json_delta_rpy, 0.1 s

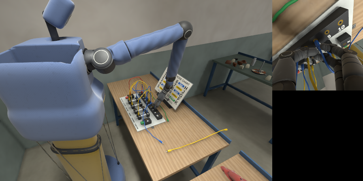R 311 -613 928, -16 52 -84, -91 24 32, 0, tips 0 -12 158, 15 16 163, -15 -2 156. Base. Camera -722 -425 1847, 82 -1 -57, -3 -100 -2

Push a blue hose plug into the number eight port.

{"arm": {"position": {"x": 0.1, "y": 0.5, "z": -3.7}}}
